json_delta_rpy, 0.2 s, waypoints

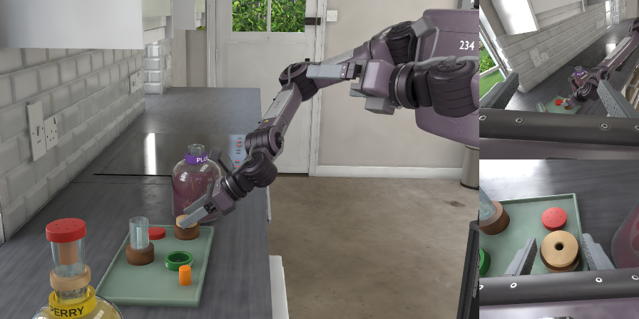R 642 -258 962, 74 -32 -59, -40 -92 0, 62. L 473 93 1322, 34 -94 -7, -89 -30 -34, 110. Camera 943 849 1441, -35 -89 -28, -93 36 1

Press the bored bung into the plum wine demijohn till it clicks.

{"right": {"position": {"x": -0.1, "y": -0.2, "z": 0.1}, "rotation": {"roll": 0.0, "pitch": 0.0, "yaw": 0.4}, "grip": 0.32}, "left": {"position": {"x": -0.1, "y": -0.1, "z": 0.1}, "rotation": {"roll": 0.0, "pitch": -0.1, "yaw": 0.0}}}
